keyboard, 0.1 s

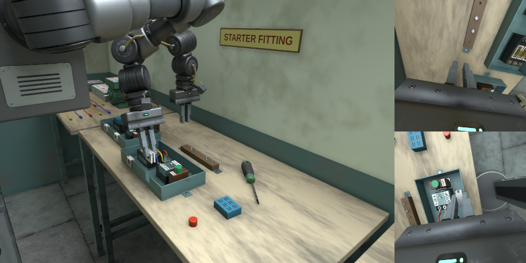R -131 334 686, 20 94 -28, -81 0 -59, 12. L -42 335 982, 0 100 1, -81 0 -59, 13. Camera 1272, 1 36 93, 100 -2 0

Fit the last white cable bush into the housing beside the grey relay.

R> a1 f9 x12
